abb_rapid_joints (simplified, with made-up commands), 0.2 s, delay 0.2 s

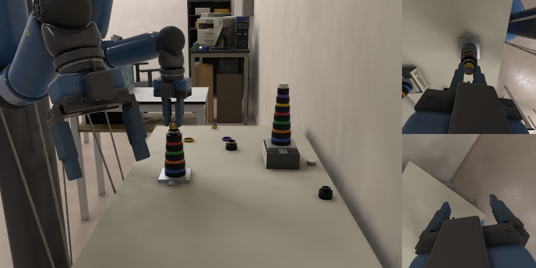R joints 30 -8 132 0 -100 0, 395 -398 278, 37 -21 -91, -50 -87 0, 94. L joints -15 -28 131 0 -103 -75, 254 170 170, 0 0 -100, -100 0 0, 25. Torso joints 831. Base. Camera 689 -862 480, -31 90 -30, 95 32 -1
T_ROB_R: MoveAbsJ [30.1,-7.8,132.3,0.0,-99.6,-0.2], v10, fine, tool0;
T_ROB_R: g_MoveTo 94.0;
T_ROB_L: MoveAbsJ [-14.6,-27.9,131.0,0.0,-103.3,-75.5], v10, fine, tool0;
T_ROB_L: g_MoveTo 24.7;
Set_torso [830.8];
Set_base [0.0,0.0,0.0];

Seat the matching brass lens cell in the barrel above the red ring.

T_ROB_L: MoveAbsJ [-14.7,-28.1,129.7,0.0,-101.8,-75.4], v30, fine, tool0;
T_ROB_L: g_MoveTo 14.8;
Set_base [-0.1,0.1,0.0];
